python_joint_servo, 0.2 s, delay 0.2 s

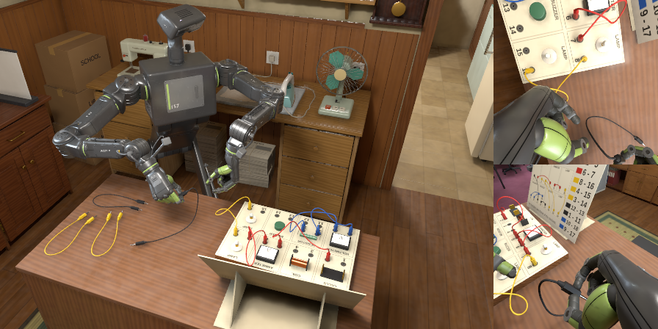R joints 63 56 -61 107 64 -57 75, 539 -169 936, 2 58 -81, 98 -19 -12, 1, tips 19 34 106, 20 56 107, 6 45 63, -10 43 56, -22 42 51. L joints 89 13 -84 65 99 -78 122, 555 -63 964, -20 -81 -55, -27 -50 82, 12, tips 15 -28 125, 15 -66 126, 6 -44 75, -10 -41 65, -22 -39 60. Torso joints 378. Base. Camera 1580 -431 1827, -73 36 -58, 43 90 1
right.servo_j([1.093, 0.973, -1.073, 1.876, 1.109, -0.999, 1.303])
right.gripper.move(0.001)
right.move_thumb(0.019, 0.034, 0.106)
right.move_index(0.020, 0.056, 0.107)
right.move_middle(0.006, 0.045, 0.063)
right.move_ring(-0.010, 0.043, 0.056)
right.move_little(-0.022, 0.042, 0.051)
left.servo_j([1.560, 0.219, -1.473, 1.137, 1.733, -1.365, 2.130])
left.gripper.move(0.012)
left.move_thumb(0.015, -0.028, 0.125)
left.move_index(0.015, -0.066, 0.126)
left.move_middle(0.006, -0.044, 0.075)
left.move_ring(-0.010, -0.041, 0.065)
left.move_little(-0.022, -0.039, 0.060)
torso.move(0.378)
base.move(0.000, 0.000, 0.000)

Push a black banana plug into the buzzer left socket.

right.servo_j([1.048, 0.880, -1.104, 1.866, 0.974, -0.990, 1.393])
right.gripper.move(0.000)
right.move_thumb(0.020, 0.046, 0.100)
right.move_index(0.021, 0.045, 0.101)
right.move_ring(-0.011, 0.043, 0.056)
left.servo_j([1.544, 0.212, -1.477, 1.134, 1.719, -1.346, 2.130])
left.move_thumb(0.016, -0.027, 0.125)
left.move_index(0.015, -0.066, 0.125)
left.move_little(-0.021, -0.039, 0.060)
